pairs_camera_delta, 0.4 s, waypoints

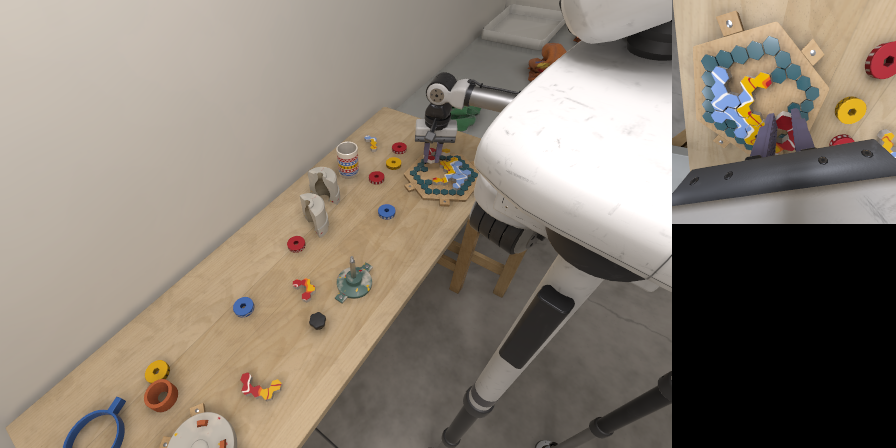R 290 -201 1114, 8 66 75, -98 -7 16, 21. Base. Camera 1662, -9 -65 -75

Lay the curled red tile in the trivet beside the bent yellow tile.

position x=+10 y=+9 z=+18 rotation rx=+0.3 ry=+0.0 rz=-0.4 grip=-9
